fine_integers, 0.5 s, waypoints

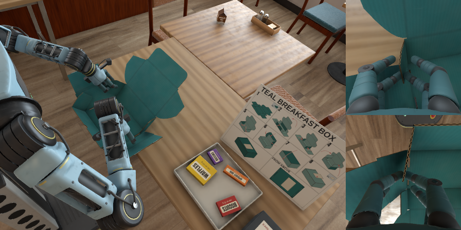R 341 -138 79, 21 1 -98, -2 100 0, 0, tips 18 -6 130, 19 9 127, -19 24 131, -19 -39 131. L 436 135 75, 52 -9 -85, -17 -99 0, 30, tips 18 23 131, 19 -23 131, -19 -8 127, -19 8 126. Base. Camera 122 -582 899, 44 41 -80, 78 -61 11
34126,-13826,7896,-232,29328,89,0,1841,-588,13030,1857,866,12737,-1857,2353,13110,-1857,-3876,13088,43618,13469,7535,29667,-2499,8517,2963,1841,2263,13089,1857,-2320,13066,-1857,-757,12658,-1857,783,12622,0,0,0

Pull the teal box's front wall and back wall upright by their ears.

36314,-13022,6508,-237,29312,88,0,1825,72,12709,1857,173,12426,-1857,2353,13105,-1857,-3895,13082,41036,12384,5801,29668,-2500,8492,2919,1822,2319,13165,1857,-2327,13060,-1857,-102,12368,-1857,137,12352,0,-1,0
